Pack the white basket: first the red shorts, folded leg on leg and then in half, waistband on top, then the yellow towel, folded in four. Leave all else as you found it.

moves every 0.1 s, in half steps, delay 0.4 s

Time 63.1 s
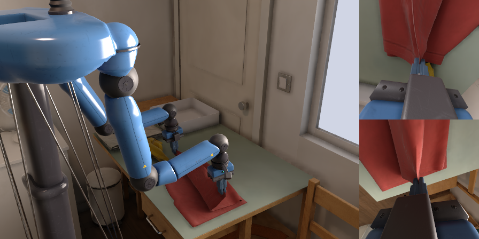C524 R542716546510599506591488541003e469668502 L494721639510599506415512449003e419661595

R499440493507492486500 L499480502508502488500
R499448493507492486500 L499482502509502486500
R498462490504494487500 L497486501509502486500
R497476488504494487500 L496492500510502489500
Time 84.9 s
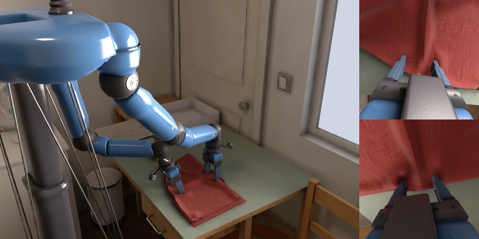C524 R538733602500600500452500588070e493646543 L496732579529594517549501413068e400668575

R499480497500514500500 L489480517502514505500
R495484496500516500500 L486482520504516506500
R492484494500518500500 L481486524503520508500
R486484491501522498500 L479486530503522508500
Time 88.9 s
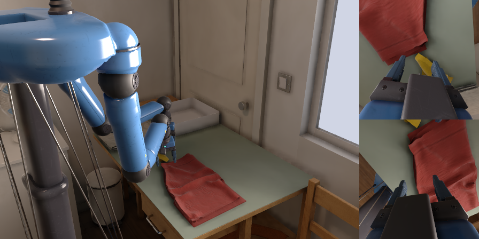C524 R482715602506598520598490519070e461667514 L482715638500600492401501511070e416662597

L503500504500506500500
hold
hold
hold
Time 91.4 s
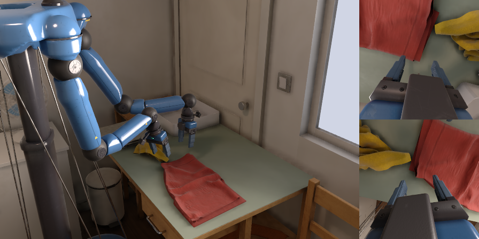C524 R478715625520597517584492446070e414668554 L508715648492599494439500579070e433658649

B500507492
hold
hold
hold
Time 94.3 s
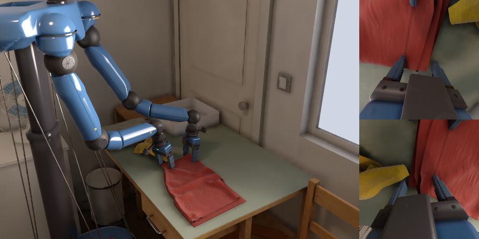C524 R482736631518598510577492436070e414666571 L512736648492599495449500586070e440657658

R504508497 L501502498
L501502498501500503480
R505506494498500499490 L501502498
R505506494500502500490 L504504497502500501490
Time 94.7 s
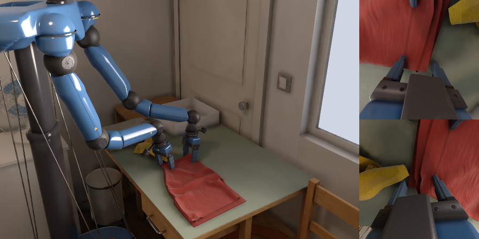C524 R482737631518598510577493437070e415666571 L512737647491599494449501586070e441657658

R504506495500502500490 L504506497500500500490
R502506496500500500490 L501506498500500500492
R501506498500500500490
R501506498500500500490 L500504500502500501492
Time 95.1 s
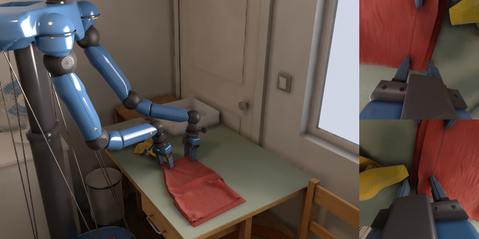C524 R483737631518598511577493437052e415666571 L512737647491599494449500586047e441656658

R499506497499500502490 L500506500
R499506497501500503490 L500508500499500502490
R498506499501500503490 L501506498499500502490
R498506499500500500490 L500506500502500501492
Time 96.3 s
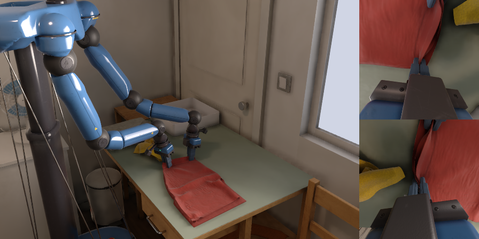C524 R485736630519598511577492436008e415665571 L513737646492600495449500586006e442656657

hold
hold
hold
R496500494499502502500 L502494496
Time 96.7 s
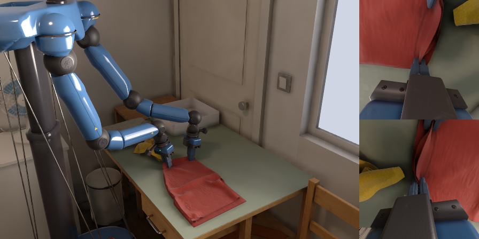C524 R485736630519598511577492436008e415666571 L513737645491599495449500586005e442656657

R496488494501504503500 L502482496
R497478492501506503500 L504474495
R498470490502508501500 L505466494
R499462488502510501500 L506458492501500498500
R501458485501510503500 L509454491502500496500
R502458483501510503500 L512452490
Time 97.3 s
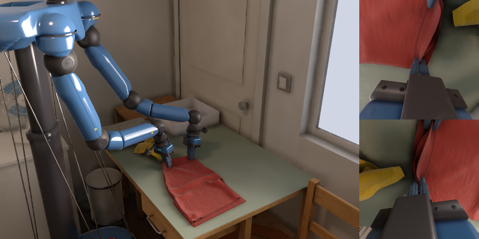C524 R485735629518598511576493435007e415666570 L513735645491599495449500586005e442656657

R502456481502510501500 L512452488
R506456478502512501500 L517450484502500496500
R509456473503512504500 L519450480
R510458471503512504500 L520452477502500496500
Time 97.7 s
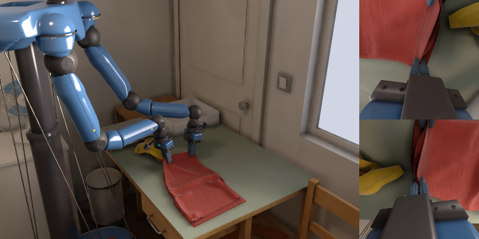C524 R485727627519598511571494430007e413666569 L514727643492600495449500586005e440657656

R510460469501510503500 L520456477502500496500
R510466469501510503500 L520460477502500496500
R510468471501510503500 L520462477
R509474473499508502500 L519466478502500496500
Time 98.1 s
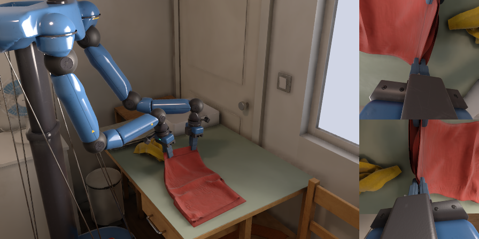C524 R487717623520597512565496424007e413667567 L516717639492600496449500586005e442656655

R507478477499506502500 L518472482
R503488486499504502500 L512484490500500496500
L507492499
hold
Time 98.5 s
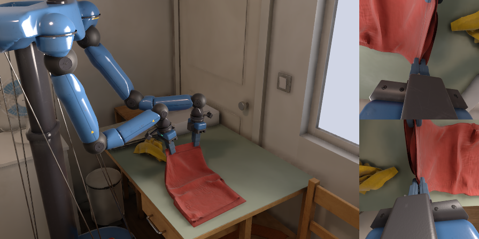C524 R490709617520597513559498420007e413667566 L519709634493600496449500586005e445654652

hold
hold
hold
hold
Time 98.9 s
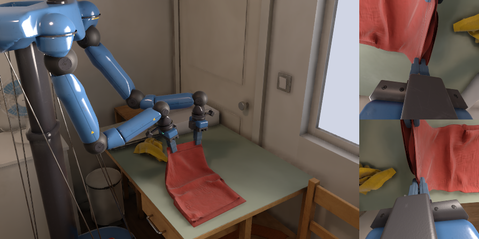C524 R492706614521597513557499418007e414667565 L521706631495600496449500586005e446652650

B502496500
B506488500
B512478500
B519468500
B524459500
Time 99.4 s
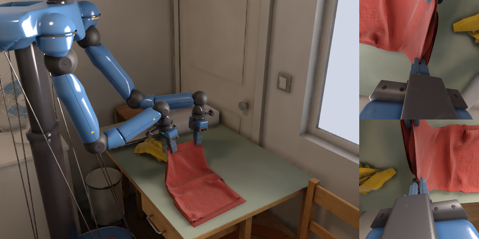C524 R492706614521597513557498418007e414667565 L521706631495600496449501586005e446652651

B528452500
L510498498503500499500 B530448500
B531446500
B530446500
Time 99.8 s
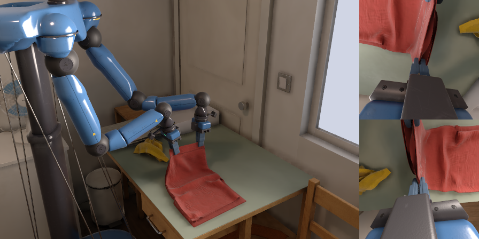C524 R496705607521597512557498418007e419667557 L525705623495600496449501586005e451653642

B529448500
L503496504 B526453500
B523460500
B518469500
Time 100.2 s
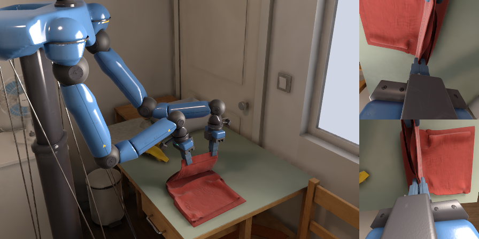C524 R511706583521597513557499418007e432667534 L540706600494600497449500586005e465652619

B513478500
B507489500
R491498505
hold
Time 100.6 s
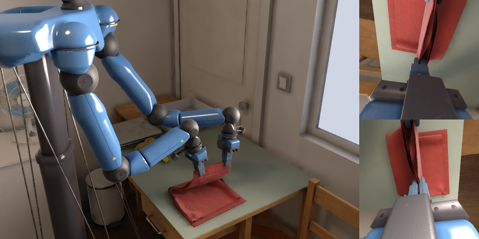C524 R523706561520597513557499418007e444667513 L552706578494600497449500586005e477652598

hold
hold
hold
hold
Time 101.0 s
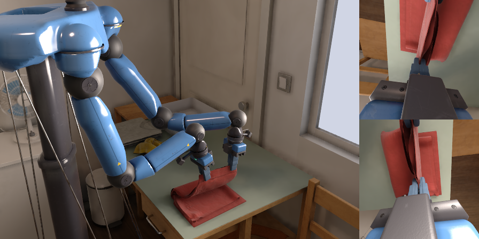C524 R527706555520597513557499418007e448667507 L556706572494600497449500586005e481652592

hold
hold
hold
R499498502500500500500 L499498502500500500500
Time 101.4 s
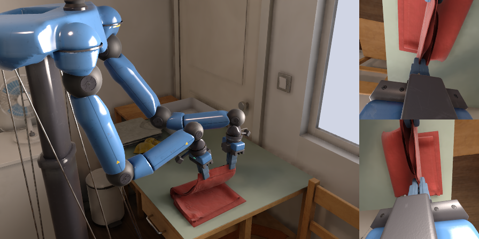C524 R526706556521597512557498418007e448667507 L555705573494600496449500586005e480652593

hold
R499500497
hold
hold
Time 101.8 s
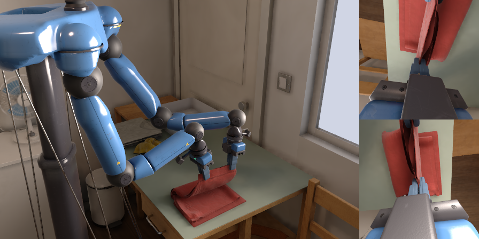C524 R526706556521597513557498418007e448667507 L555706573494600497449500586005e480652592

hold
hold
hold
hold
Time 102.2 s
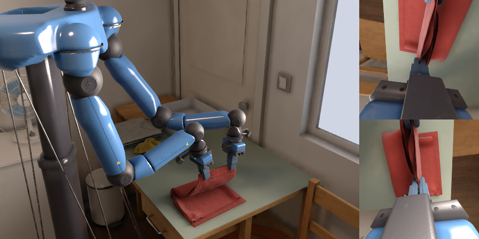C524 R526706556521597513557499418007e448667507 L555706573494600497449500586005e480652592

hold
hold
hold
hold
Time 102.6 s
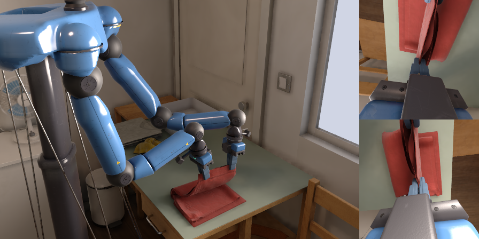C524 R526706556521597513557499418007e448667507 L555706573494600496449500586005e481652592

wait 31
R503508495504500502500 L504506495501500498500
R505516489507500504500 L507516490504500497500
R508524484509500504500 L511522487504500495500
R511528483512500503500 L511526486504500495500
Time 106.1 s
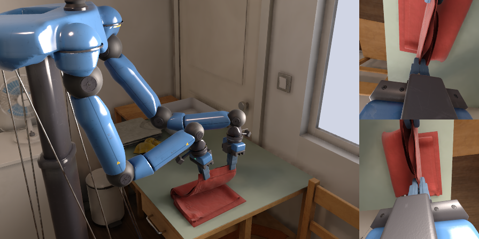C524 R526706556521597513557499418007e448667507 L555706573494600496449500586005e481652592

R511532481513502504500 L512530484506500496500
R511534481515502505500 L512534484506500496500
R511536483515500505500 L511534486504500495500
R509536482513500504500 L510536485504500495500
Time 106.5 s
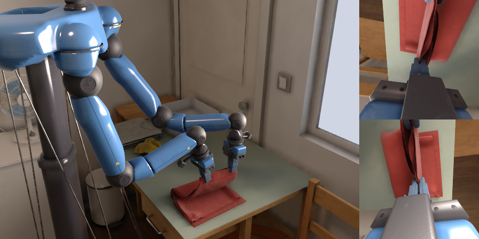C524 R528709554519597517557503418007e448667506 L556709571495600498449499586005e481652591

R508536484513502504500 L509536486504500495500
R507536486513502504500 L508534488504500495500
R506534487511500505500 L507532490504500495500
R505530489509500504500 L506530492
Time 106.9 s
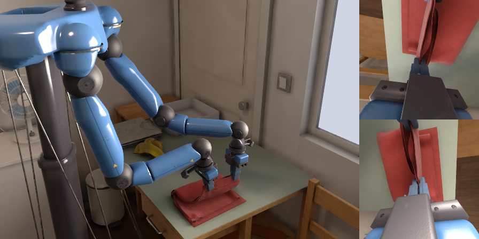C524 R530716550516595528556514419007e447667503 L559716567498600502449497586005e484649588

R504524491508500502500 L505524494502500496500
R502520492506500501500 L502518496
R500512496504500502500 L501510498
L501502498501500498500
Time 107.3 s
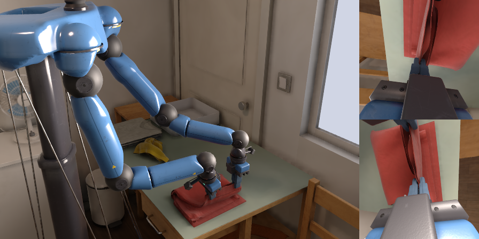C524 R532724547513592536555524420007e448667502 L560724565500600506449495586005e486646585

hold
hold
R497500501500500500521 L499500502500500500523
hold
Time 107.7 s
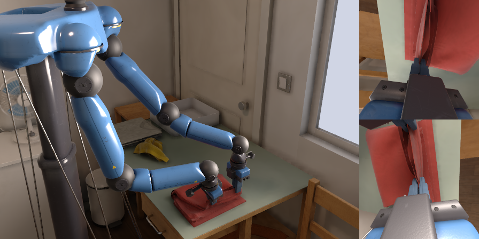C524 R533729546512590541555528421007e449667501 L561729564501600506449495586005e488644584

R500500500
hold
hold
hold
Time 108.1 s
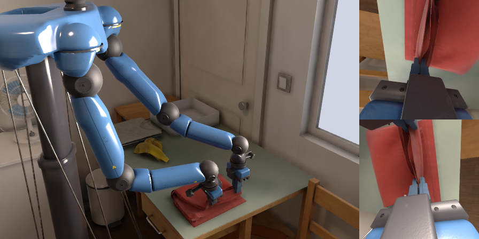C524 R533729546512590541555528421007e449667501 L561729564502600507449495586005e488645584

R501498498 L501498498
R504494493 L504494493
R509486486498500499500 L508488488500500500503
R511478483495500497500 L508480484498500499500
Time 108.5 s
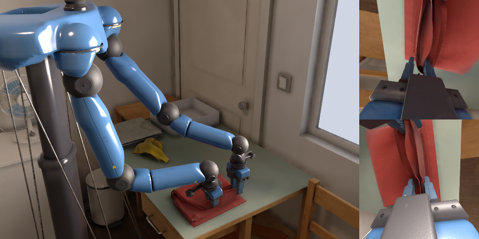C524 R533729546512590541555529421028e449667501 L561729564502600507449495586028e488645584

R508474479493500496508 L507472481496500498508
R505468480493502496500 L506466483
R502460481492502494511 L503460486496500498503
R502456483490500493500 L500456487
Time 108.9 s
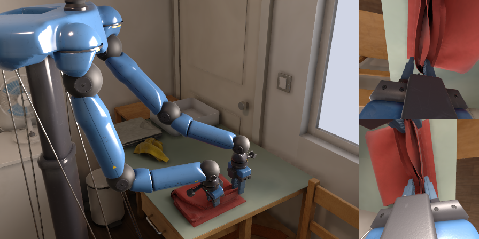C524 R534727544512591540555527421028e449667501 L562727562502600507449495586028e489643583

R500456487489502495504 L499456488499500497500
R501460489489502495500 L503458490499500497500
R502466492491502496500 L499468493498500499500
R500480496495500497500 L499482497
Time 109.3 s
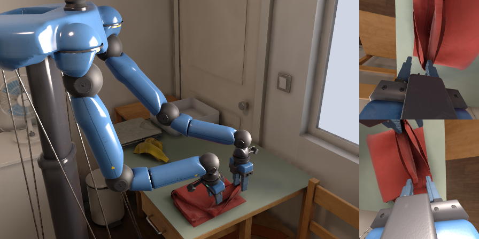C524 R535719539516593534555520419039e448667500 L563719558503600504449498586039e488644583

hold
L500498500
hold
hold
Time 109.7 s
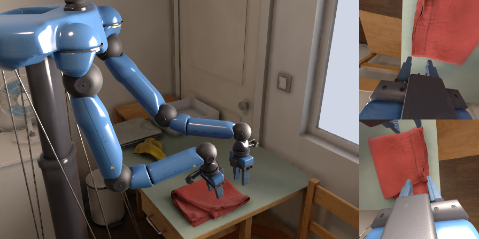C524 R535711537520594527555512417040e447667501 L563711556505600503449500586039e486646583

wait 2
R487500509497502501504 L493500510498500499505
R471500519494502499510 L485500522497500501511
R461500525492502498500 L478500532497500501500
R459500529492502498508 L474500534496500498510
R456504532492504498500 L474504536496500498500
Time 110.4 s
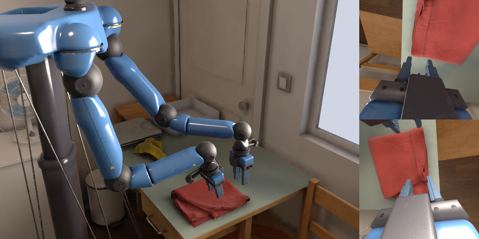C524 R535711537520594527555512417040e447667501 L563711556505600503449500586039e486646583

R455504534490504497506 L473506538496502500507
R455506534489502499500 L471506541
R454508535491502500506 L470508543497500501505
R453510537491502500500 L472510544496500500500
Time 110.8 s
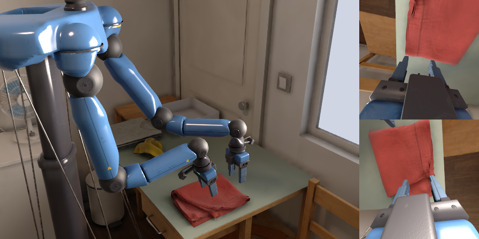C524 R528711542521595522554507416056e442668501 L559711562505600501448502586056e480652587

R454510540492502498504 L472510544496500500505
R458512540492500498500 L471512546496500500500
R460516541492500498504 L470516548496500500504
R464522542492500498500 L470524548496500500500
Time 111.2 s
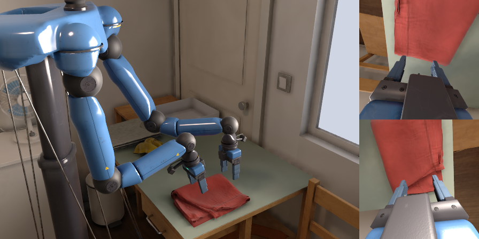C524 R518712550523596514552500414068e437669500 L553712571505600498449504586068e472657593

R466528541494500499500 L470530548496500500500
R474532534496500500500 L477534538496500500500
R481536524 L485536526
R491536514 L491536514
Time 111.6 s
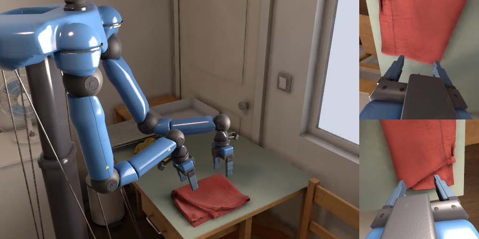C524 R508715559524597507551493414076e436669501 L546715581505600494449508586077e465662598

R498536504500500500503 L497536505
R500534500 L499538502
R500534500 L500536500
R500532500 L500534500
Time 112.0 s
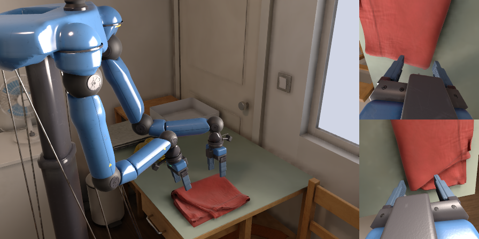C524 R502722566525597503551490414076e436669503 L541722590505599491449510586077e459664601

R500526500 L500528500
R500514500 L500516500
hold
R498500499
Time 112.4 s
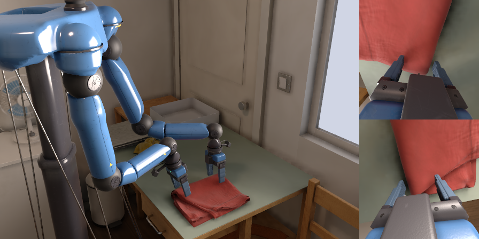C524 R502730567525597503551489414079e437669504 L541731591505599491449510586077e459664602

hold
hold
hold
hold
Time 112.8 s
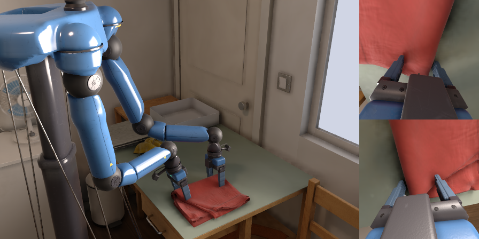C524 R502734567525597503551489414079e437669504 L541735591505599491449510586077e459664602

R500502500 L498502499
R500504500 L498504499
R500506500 L500506500
R500506500 L500506500
R500506500 L500506500
R500506500500500500490 L500506500500500500493
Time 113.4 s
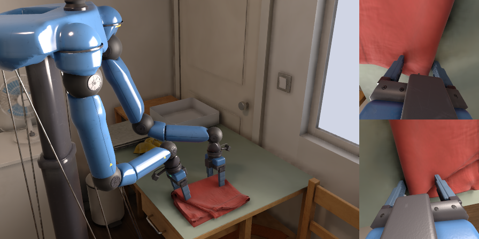C524 R502734567525597503551490414079e437669504 L541735591505599491449510586077e459664602

R501504498 L501504498
R502500496500500500482 L502502496500500500484
R503500495 L503502495
R504500493500500500473 L503502495500500500490
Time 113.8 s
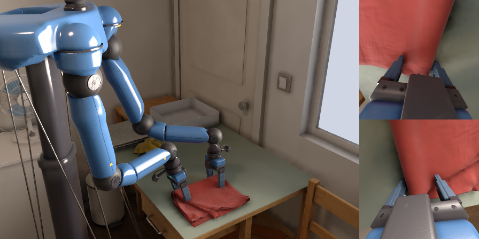C524 R502736567525597503551489414079e437669504 L541736591505599491449510586077e459664602

R504500495 L503504495500500500490
R504502495500500500490 L502506496500500500490
R504506495 L502506496502500501490
R503506495500500500490 L502506496502500501490
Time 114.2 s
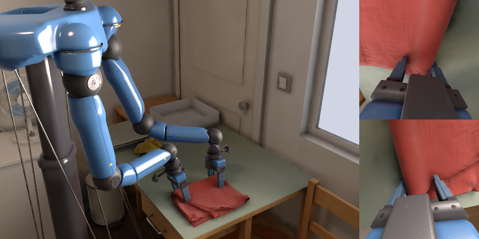C524 R502736566525597503551489414065e437669504 L541737590505599491449511586061e460664601

R503504495500500500490 L502508496502500501490
R503506495499500502490 L502510496501500503490
R503506495499500502490 L501510498501500503490
R503508495500500500490 L501510498502500501490
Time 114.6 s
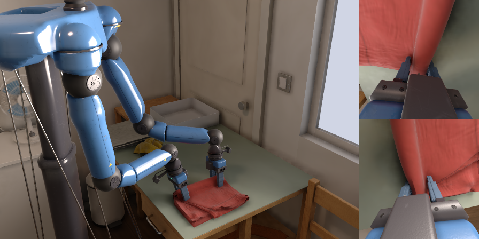C524 R503736565525597503551489415042e437669504 L542737589506599491449511585043e461663601

R503508495 L501510498502500501490
R503506495501500503490 L502510496501500503490
R504506493501500503490 L503510495501500503490
R504508493501500503491 L504510493500500500490
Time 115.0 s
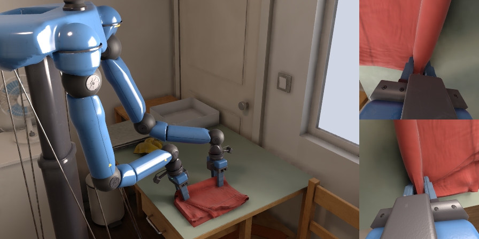C524 R504736564525597502551489414026e437669504 L543736587506599490449511586029e462663601

R504508493499500502492 L504510493500500500490
R502508492499500502492 L504510493500500500490
R501508494499500502493 L505510494500500500490
R503510495499500502493 L504510495500500500491
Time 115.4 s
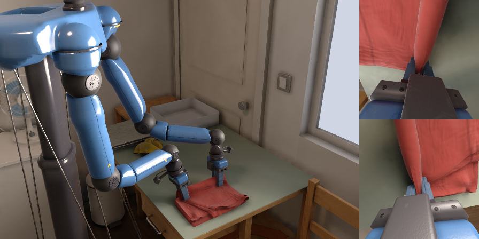C524 R505736563526597503551489414017e437669503 L543736587505599491449510585022e462663600

L504510497500500500491
L504510497500500500491
L504508497
hold
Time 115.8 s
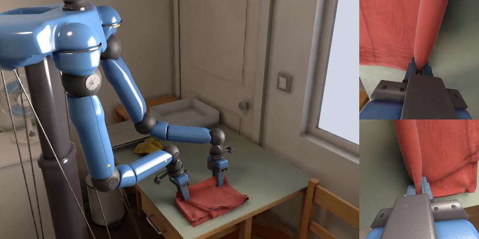C524 R505736562526597503551489414015e436669503 L543735586505599491449510585018e463663600

hold
hold
hold
hold
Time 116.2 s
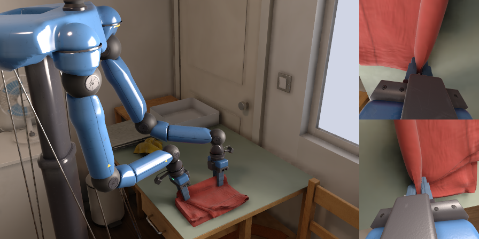C524 R505736562526597503551489414015e436669503 L544735586505600491449510585016e463662600

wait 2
R499500493 L504500495499500497500
R499492493 L505492494
R501486494497500501500 L505486494498500499500
R500480496 L504480495498500499500
R499476497497500501500 L504476497497500496500
R499472497 L502474496
R499470497496500498500 L502472496496500498500
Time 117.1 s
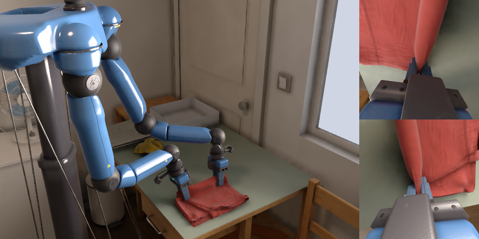C524 R505735562525597503551489414014e436669502 L544734585506599491449511585015e462663600

R502470496496500498500 L504472495
R502468496496500498500 L504470497496500498500
R502466496496500498500 L504466497
R502464496496500498500 L501464498496500498500
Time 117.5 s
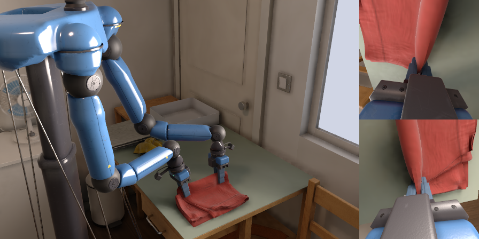C524 R505730561525597501551488415014e436669502 L544729584507599489449513585015e461663600

R503462495496498498500 L502462496495500496500
R501460494495498497500 L501462498495500496500
R503458495495500497500 L500460500495498497500
R504456495493498496500 L501456503495496497500
